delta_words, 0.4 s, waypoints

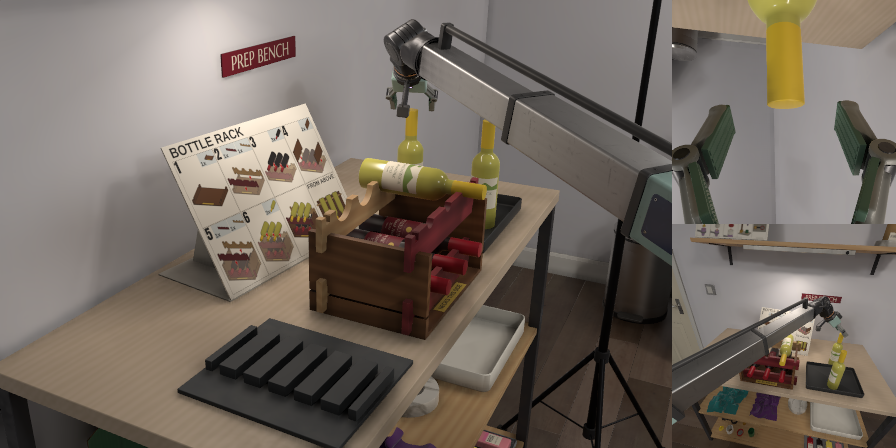R 173 388 1657, 15 70 69, -98 0 21, 73. Camera 642, 0 38 93, 100 0 0

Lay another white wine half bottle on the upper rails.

R right 1 down 120 away 12 tipaway 0
